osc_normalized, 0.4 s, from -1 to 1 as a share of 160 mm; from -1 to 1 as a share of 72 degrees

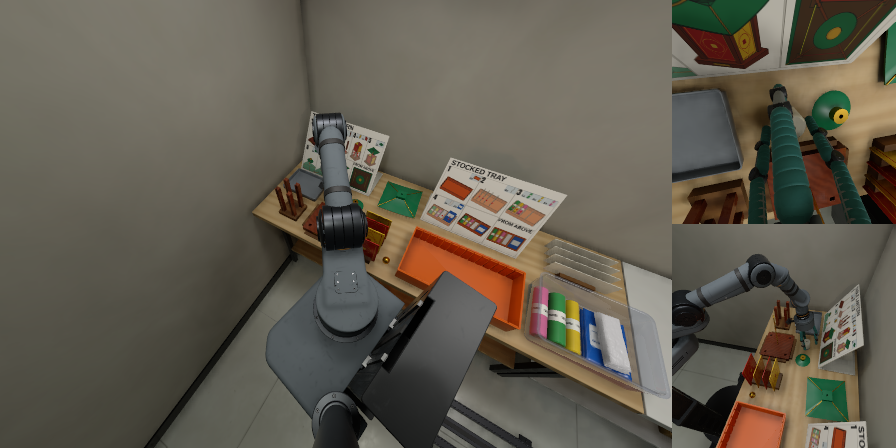R 484 -467 39, -5 -22 -97, -63 -75 20, 72. Camera -13 116 882, 37 -42 -83, -75 -67 0

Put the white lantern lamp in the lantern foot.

[0.000, 0.115, 0.019, -0.052, 0.127, -0.017, -0.12]
